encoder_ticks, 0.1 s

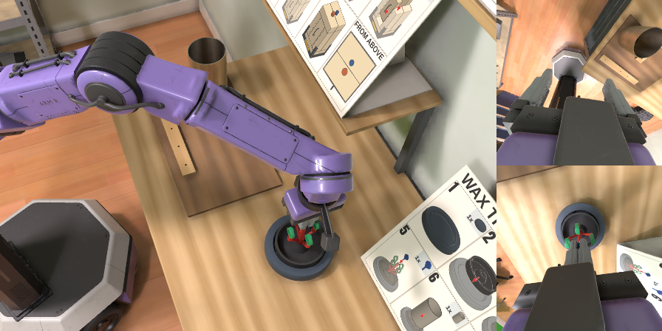R joints 144 44 -44 64 30 -79 -107, 371 -699 131, 6 13 -99, 92 -40 0, 5. L joints 128 5 75 76 94 110 -149, 462 -52 309, 0 0 -100, 0 -100 0, 94. Torso joints 731. Base. Camera -30 -946 1010, 39 39 -84, 71 -71 0
3687,2546,1543,2780,2390,1154,833,5,3503,2109,2904,2918,3113,3294,350,94,731,0,0,2048

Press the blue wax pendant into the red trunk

3675,2554,1551,2777,2387,1165,828,0,3502,2108,2903,2915,3113,3295,349,94,731,0,0,2048
